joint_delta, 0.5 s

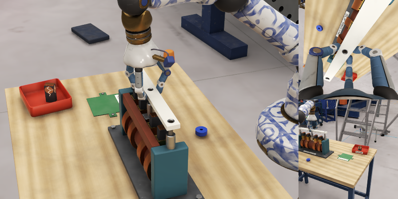R joints -159 -48 -117 56 -41 103 27, 585 46 226, -12 -4 -99, 99 -1 -12, 29, tips 0 -30 147, 15 12 143, -14 12 143. Torso joints 496. Camera 897 1100 832, -25 -83 -50, -95 30 -1

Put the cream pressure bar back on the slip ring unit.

R510497502523499482506485t500522491i493486494m506486495
